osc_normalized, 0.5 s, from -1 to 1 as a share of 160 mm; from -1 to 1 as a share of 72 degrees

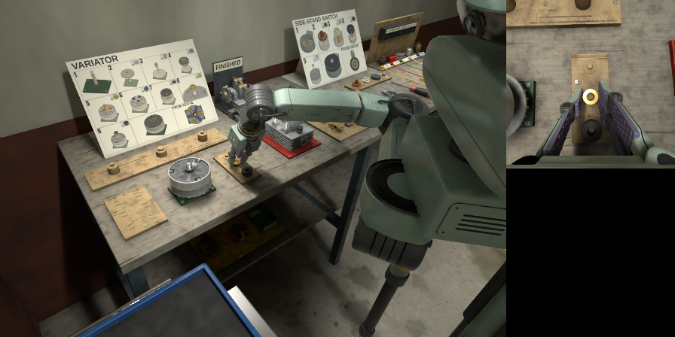R 580 -347 879, 30 -29 -91, -70 -72 0, 25. Base. Camera 405 413 1449, 13 -78 -62, -98 -18 2

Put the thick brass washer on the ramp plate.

[0.026, 0.031, 0.336, 0.000, -0.001, 0.046, 0.75, 0.000, 0.000, 0.000]
